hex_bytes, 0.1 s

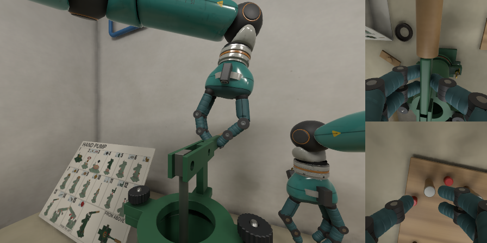R 292 268 302, 0 100 1, 99 0 -17, 30, tips 0 -24 145, 12 23 147, -12 23 147. L 64 34 257, -24 97 -4, 86 20 -46, 5, tips 0 11 145, 12 -11 146, -12 -11 146. Base. Head 25 0. Camera 358, 0 0 100, 100 0 0

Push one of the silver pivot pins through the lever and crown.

80480D863800800800C3C800800800800800800800800800800800800800800800FFF800800800800800800800800800800800800800800
